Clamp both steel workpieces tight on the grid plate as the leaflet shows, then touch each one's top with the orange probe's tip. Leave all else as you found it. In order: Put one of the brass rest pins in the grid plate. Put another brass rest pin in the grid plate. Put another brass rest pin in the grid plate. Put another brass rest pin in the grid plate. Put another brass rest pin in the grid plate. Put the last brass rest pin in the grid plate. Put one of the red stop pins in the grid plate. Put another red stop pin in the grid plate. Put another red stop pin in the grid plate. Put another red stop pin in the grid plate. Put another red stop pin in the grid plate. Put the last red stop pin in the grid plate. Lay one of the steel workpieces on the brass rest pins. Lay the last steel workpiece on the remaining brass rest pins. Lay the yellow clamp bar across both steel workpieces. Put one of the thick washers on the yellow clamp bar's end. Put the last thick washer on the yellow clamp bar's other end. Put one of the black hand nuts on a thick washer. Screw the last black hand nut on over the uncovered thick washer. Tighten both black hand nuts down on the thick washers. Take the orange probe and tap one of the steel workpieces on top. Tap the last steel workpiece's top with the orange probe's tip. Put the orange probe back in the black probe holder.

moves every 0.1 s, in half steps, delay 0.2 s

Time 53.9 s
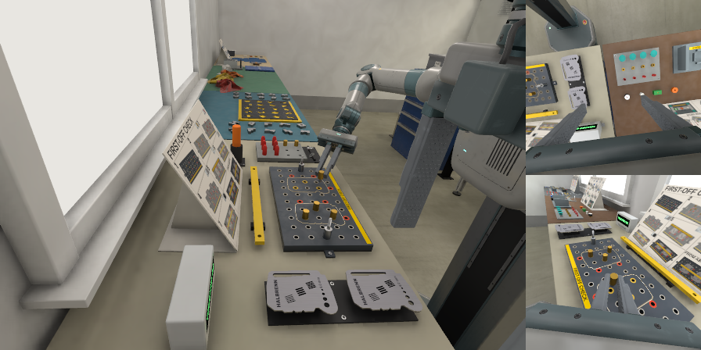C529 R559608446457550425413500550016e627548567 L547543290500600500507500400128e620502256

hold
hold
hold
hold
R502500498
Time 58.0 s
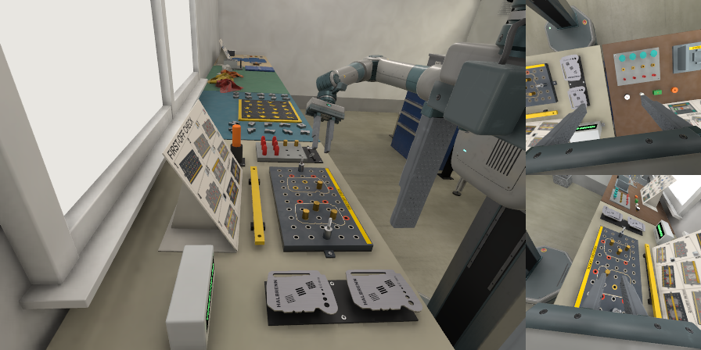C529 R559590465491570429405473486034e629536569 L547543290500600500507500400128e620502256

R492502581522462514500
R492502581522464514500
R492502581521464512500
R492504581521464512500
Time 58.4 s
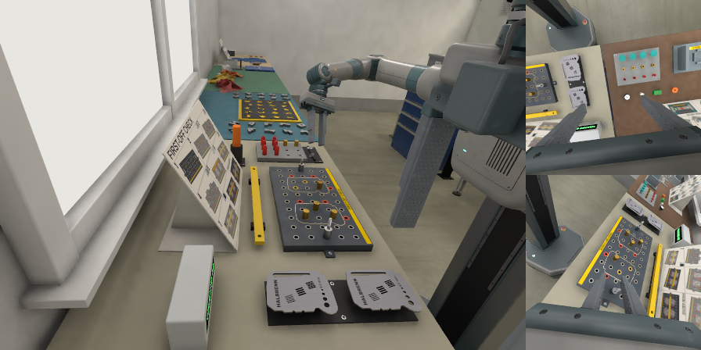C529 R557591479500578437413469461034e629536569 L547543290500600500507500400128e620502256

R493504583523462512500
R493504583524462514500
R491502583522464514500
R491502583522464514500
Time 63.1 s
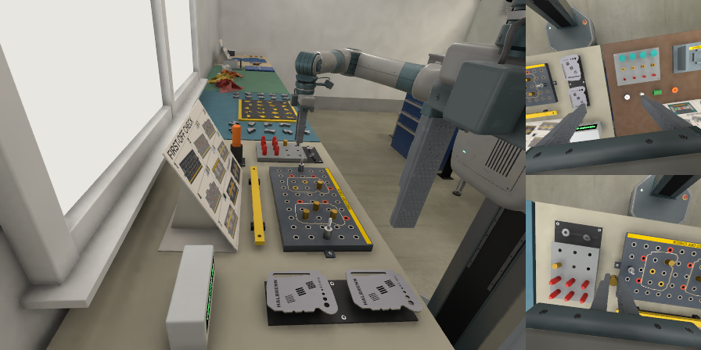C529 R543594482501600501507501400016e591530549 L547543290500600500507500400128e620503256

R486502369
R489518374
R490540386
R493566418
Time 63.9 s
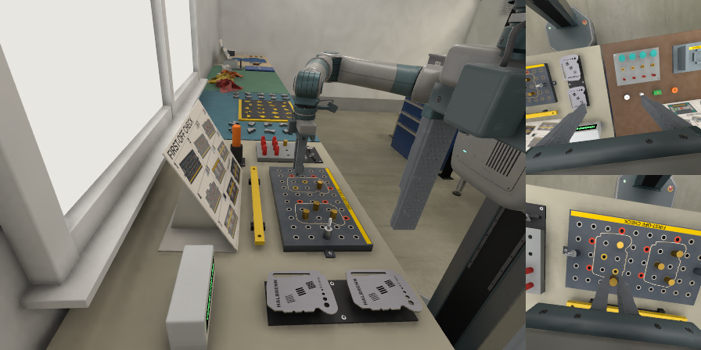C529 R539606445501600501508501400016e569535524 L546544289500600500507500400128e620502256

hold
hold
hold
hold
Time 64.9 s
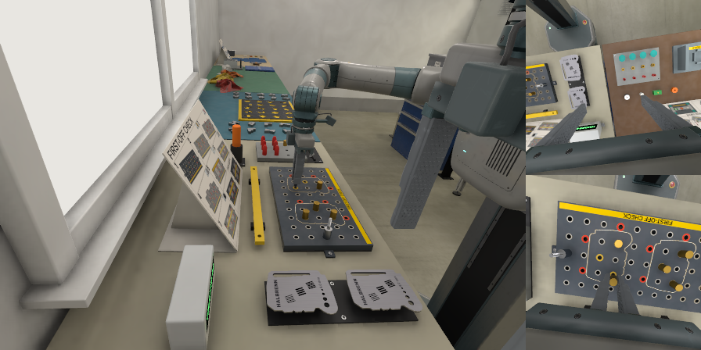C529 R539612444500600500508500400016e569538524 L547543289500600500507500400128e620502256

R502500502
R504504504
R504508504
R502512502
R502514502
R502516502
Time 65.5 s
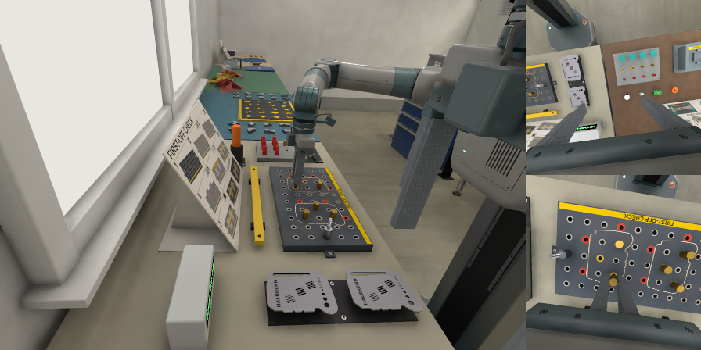C529 R539613445500600500508500400016e569538524 L547543289500600500507500400128e620502256

R502518502e498502496
R502516502e498502496
hold
R502504502
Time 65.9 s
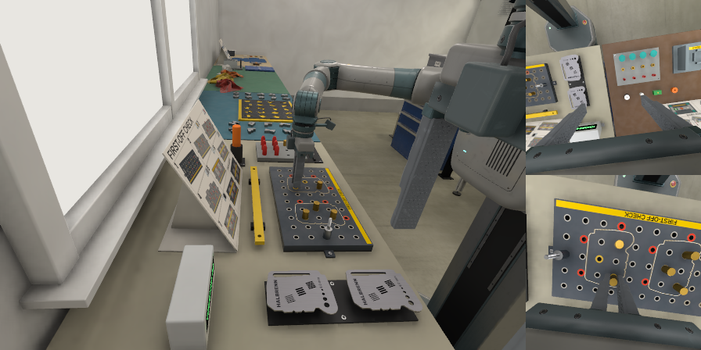C529 R539616445501600500508500400016e569539524 L547543289500600500507500400128e620502256

hold
hold
R502502502500500500518
hold
hold
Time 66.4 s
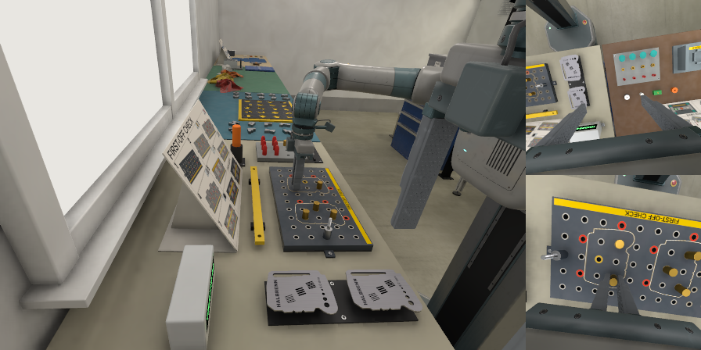C529 R539617445500600500508500400016e569539524 L547543289500600500507500400128e620502256

hold
R502488502
R502470502
R501444506
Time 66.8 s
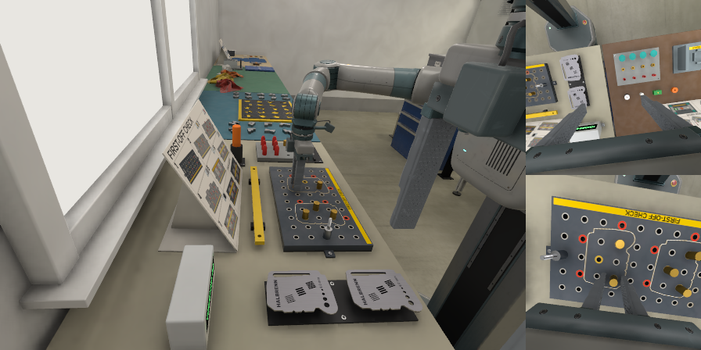C529 R539617445501600500508500400034e569539524 L547543289500600500507500400128e620502256

R501418514
R500412536
R502426572
R501452602
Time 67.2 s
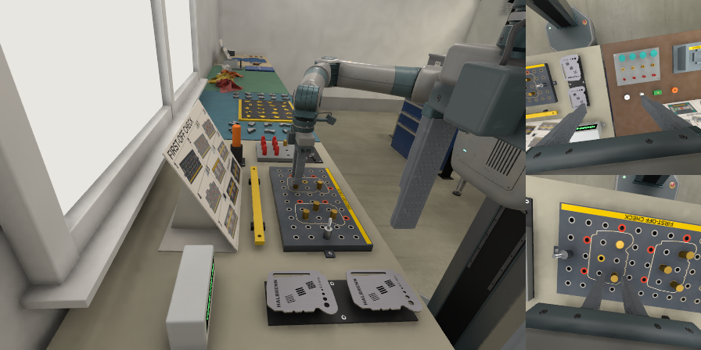C529 R539607446500600500508500400034e570533526 L547543289500600500507500400128e620502256

R499474621
R499490627e570498577
R499498629e574502575
R499500629e573500567
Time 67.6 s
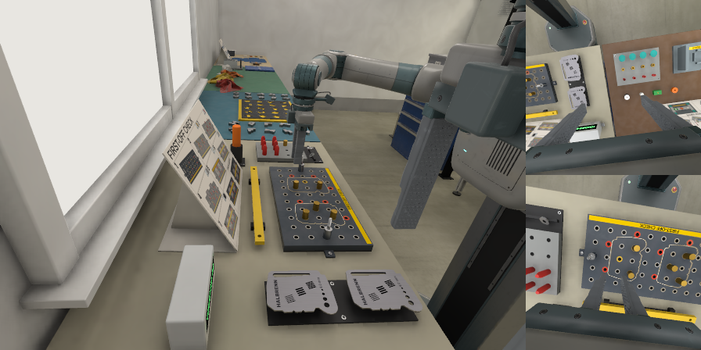C529 R539599464500600500508500400034e582531540 L547543289500600500507500400128e621502256

R499500627
R497498627
R497496627
R499498629
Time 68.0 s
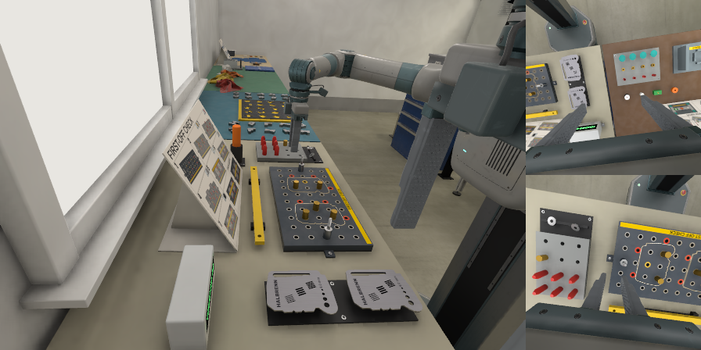C529 R538599486501600500508500400034e596532552 L547543289500600500507500400128e620502256

R499498627
R499500627
R499502627e551500527
R501516621
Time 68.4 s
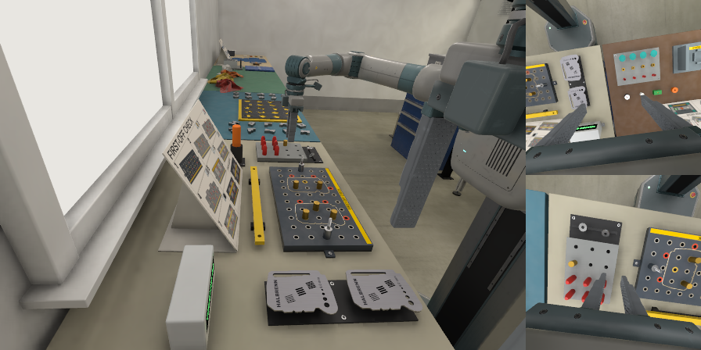C529 R537599509500600500508500400034e608533560 L547543290500600500507500400128e620502256

R500536611
R501560586
R499574552
R500572522
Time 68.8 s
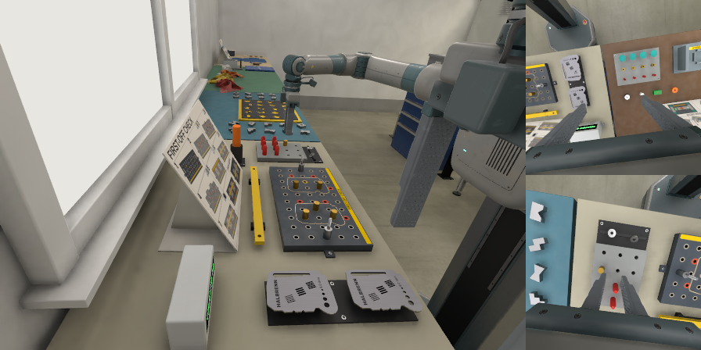C529 R537603530501600499508499400034e615535564 L547543290500600500507500400128e620502256

R501560506
R502540500
hold
hold
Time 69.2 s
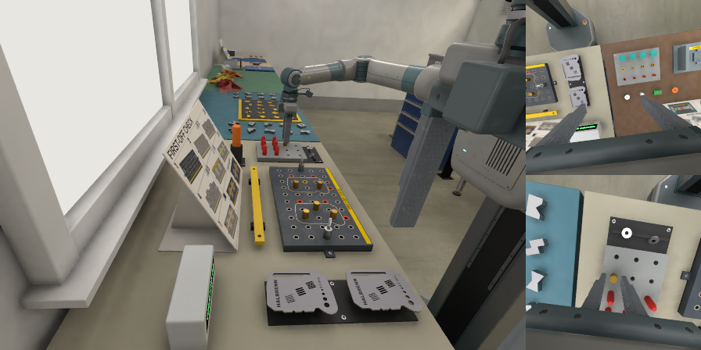C529 R536615535501600500508500400034e616538564 L546543290500600500507500400128e620502256

hold
R502498500
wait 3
R502498498
hold
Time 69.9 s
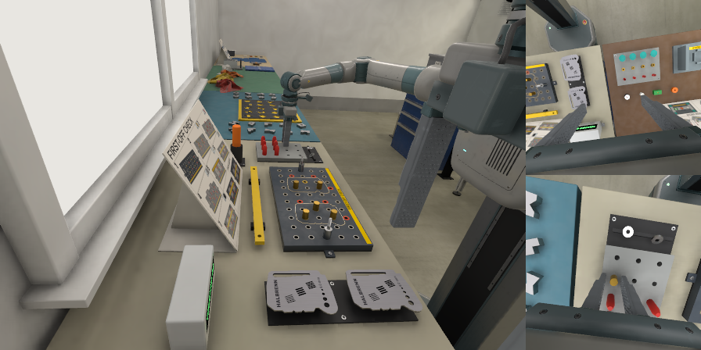C529 R536617535500600500508500400034e616538564 L547543290500600500507500400128e620502256

hold
R502498498500500500465
hold
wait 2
R502486500
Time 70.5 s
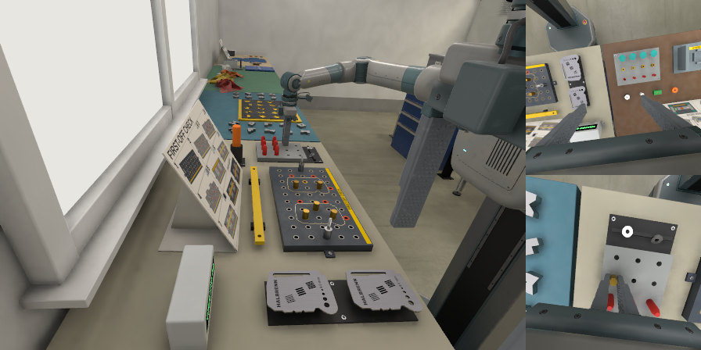C529 R536617534500600500507500400016e616538564 L547543290500600500507500400128e620502256

R502468500
R502444498
R504420496
R506406479e496474496
R509400451e487468493
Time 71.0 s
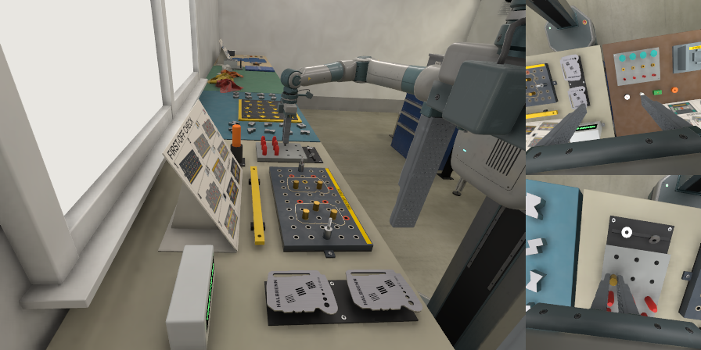C529 R536611534500600500508500400016e616536564 L547543290500600500507500400128e620502256

R514418418500500500500
R517448394
R519474377
R520490369
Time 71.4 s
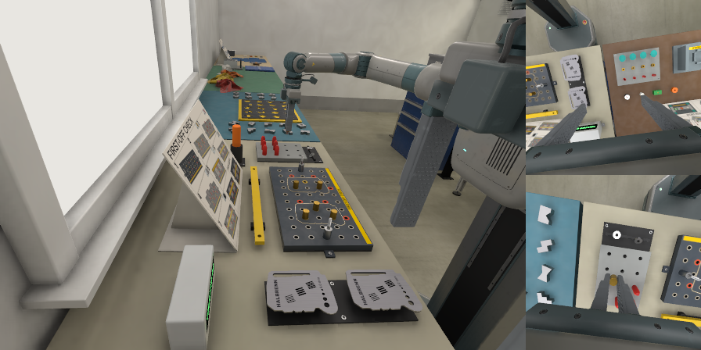C529 R538595525499600500507500400016e614532563 L547543290500600500507500400128e620502256

R520496369
R522498367e434492461
R522498367e429490455
R522498367e424486448
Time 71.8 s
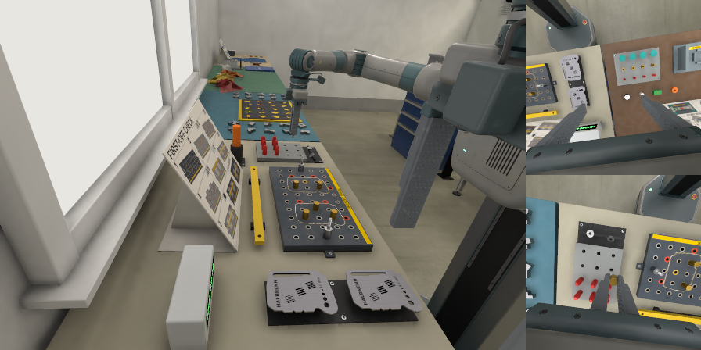C529 R541594502500600501507501400016e603531557 L547543290500600500507500400128e620502256

R520498369
R520500369
R521510371
R521528377
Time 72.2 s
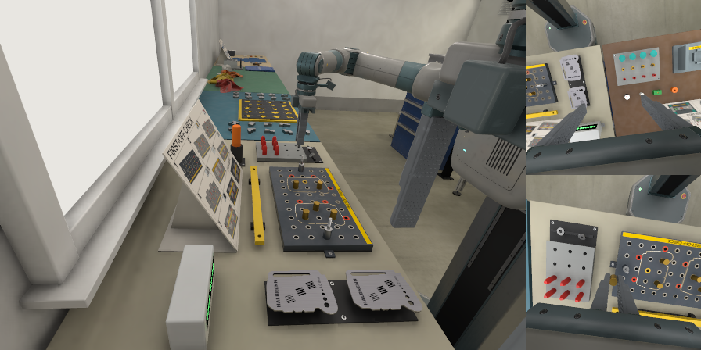C529 R545594478500600501507501400016e590529547 L547543290500600500507500400128e620502256

R518552400
R513574432e455534452
R508578465e475536472
R505566487
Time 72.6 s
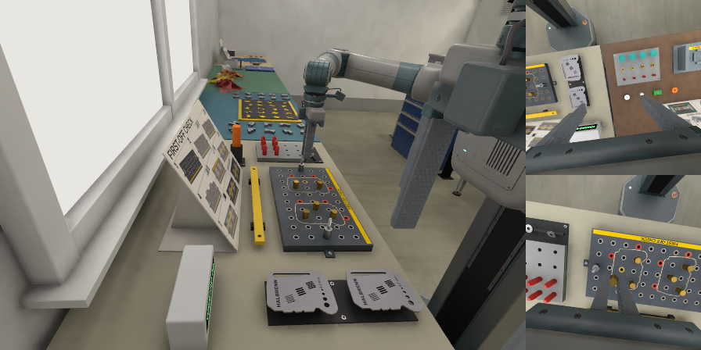C529 R548600458500600501507501400016e578532536 L547543289500600500507500400128e620502256

R504544498
hold
hold
hold
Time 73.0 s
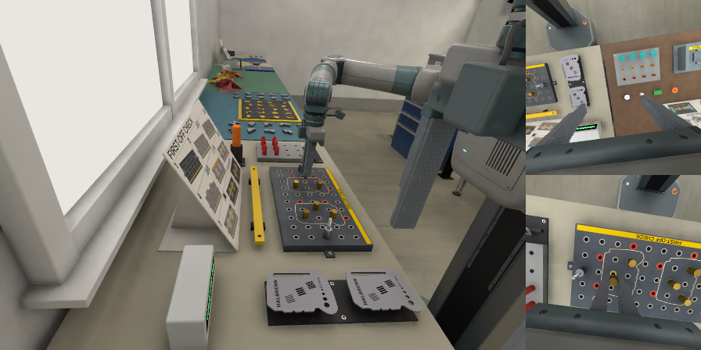C529 R548611455500600500507500400016e577537535 L547543290500600500507500400128e620502256

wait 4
R502498502
hold
hold
R500502504
R500504504
R502508504
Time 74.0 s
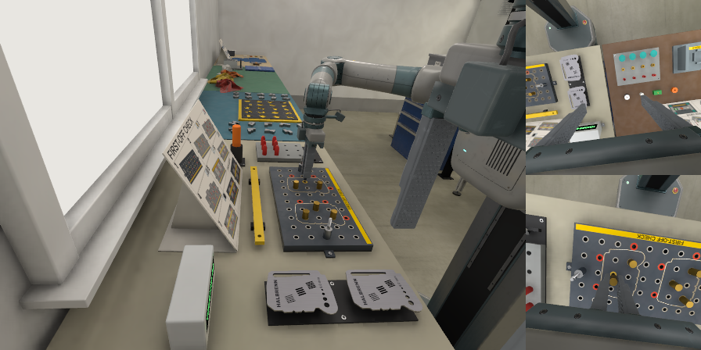C529 R548612455500600500507500400016e577537535 L547543289500600500507500400128e620502256

R502510502
R502514502
R502516500
R502518502
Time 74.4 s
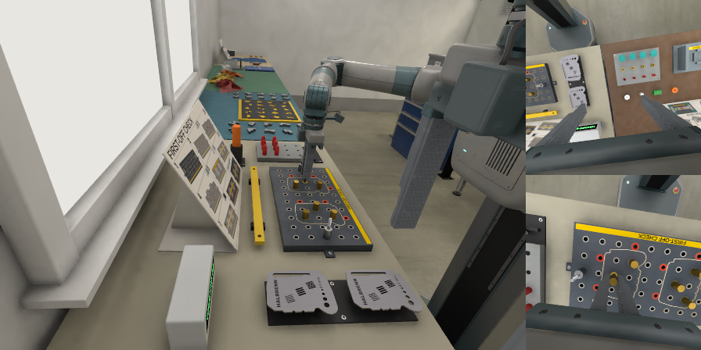C529 R548613455500600500507500400016e577538535 L547543289500600500507500400128e620502256

R500520502
R502512502
hold
hold
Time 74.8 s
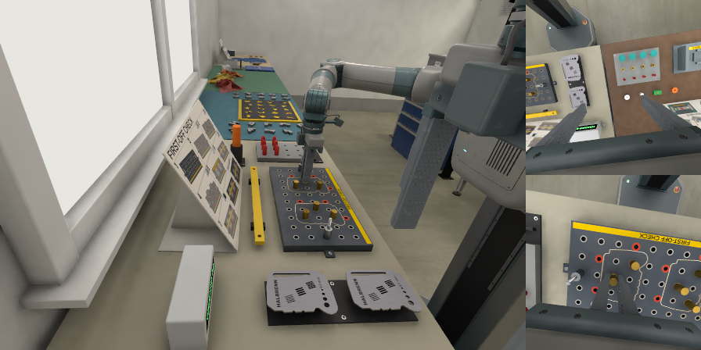C529 R548617455500600500507500400016e577540535 L547543289500600500507500400128e620502256

hold
R502502502500500500518
hold
hold
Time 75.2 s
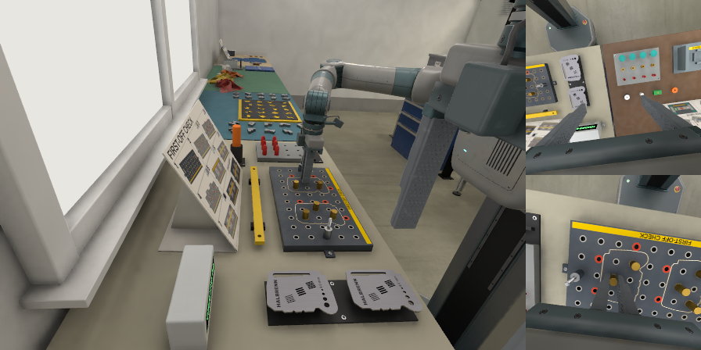C529 R548617455500600500507500400031e577540535 L547543289500600500507500400128e620502256

hold
R502488502
R502470502
R499444506
R495418513
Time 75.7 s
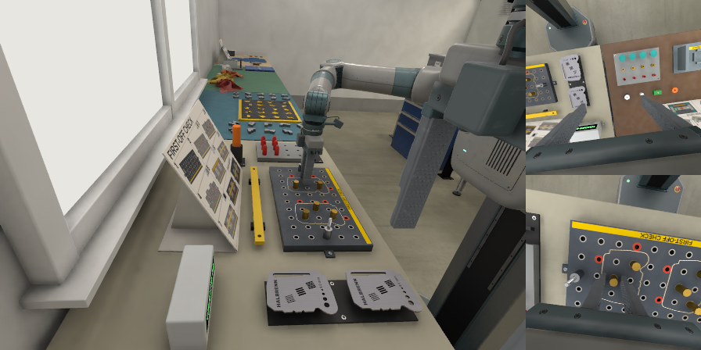C529 R548616455500600500507500400034e577539535 L547543289500600500507500400128e620502256

R487412533
R475426565e534464537
R464452594e547474547
R457476611
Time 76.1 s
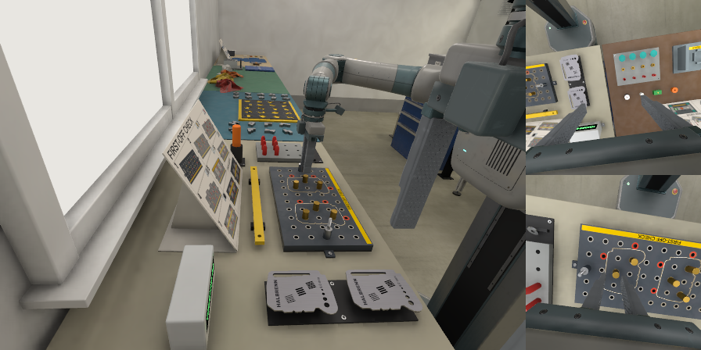C529 R547603459500600500508500400034e581532539 L547543289500600500507500400128e620502256

R454490617
R452496620
R452498620
R454500619
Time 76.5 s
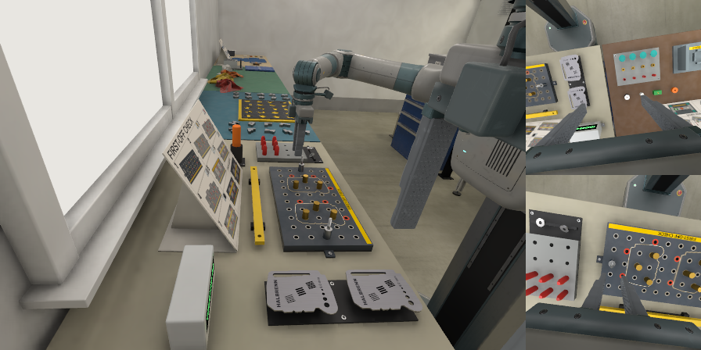C529 R539599478500600499507499400034e590532548 L547543290500600500507500400128e620502256

R456510615e531502523
R457530609
R465552588
R478572557
